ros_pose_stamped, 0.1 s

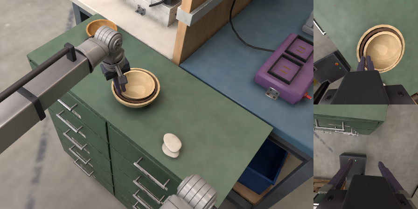R 523 -203 80, 0 0 -100, 0 -100 0, 80. L 745 215 82, 14 -3 -99, 92 -37 14, 6. Camera 308 -227 853, 49 33 -81, 64 -77 8
right_pose: {position: {x: 0.5230, y: -0.2029, z: 0.0801}, orientation: {x: 1.000, y: 0.000, z: -0.001, w: 0.000}}
right_gripper: {position: 0.0800}
left_pose: {position: {x: 0.7453, y: 0.2152, z: 0.0825}, orientation: {x: 0.826, y: 0.558, z: 0.049, w: 0.054}}
left_gripper: {position: 0.0058}

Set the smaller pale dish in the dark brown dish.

right_pose: {position: {x: 0.5226, y: -0.2031, z: 0.0761}, orientation: {x: 1.000, y: 0.000, z: 0.000, w: 0.000}}
left_pose: {position: {x: 0.7455, y: 0.2148, z: 0.0789}, orientation: {x: 0.826, y: 0.558, z: 0.049, w: 0.054}}
left_gripper: {position: 0.0000}
